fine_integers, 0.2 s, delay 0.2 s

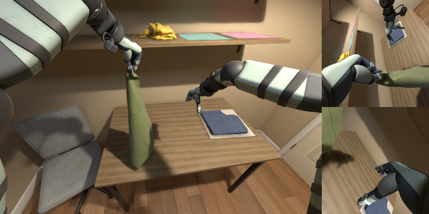R 591 -203 1160, 0 0 -100, 97 25 0, 81, tips 13 -11 103, 18 89 104, 3 90 105, -10 90 102. L 580 57 1355, 22 14 -96, -57 82 -1, 0, tips 12 -31 105, 18 -42 105, 3 -41 106, -11 -38 102. Base. Head -5 38. Camera 142 -8 1514, 78 -7 -62, -8 -100 0
59122,-20304,116030,-19237,-24774,-29,8060,1291,-1107,10294,1801,8922,10420,342,8957,10507,-1038,9039,10188,57995,5748,135549,-8687,27468,989,0,1151,-3068,10542,1824,-4155,10535,331,-4139,10608,-1065,-3840,10214,0,0,0,-847,6623

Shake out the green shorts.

59112,-20295,116036,-19237,-24775,-34,8060,1321,-1109,10307,1757,8989,10357,349,9014,10537,-1032,9044,10183,58153,6101,137110,-10009,27925,474,0,1744,-6564,8686,1520,-2049,9456,435,-3049,9954,-1038,-3866,10254,-3,5,1,-847,6623
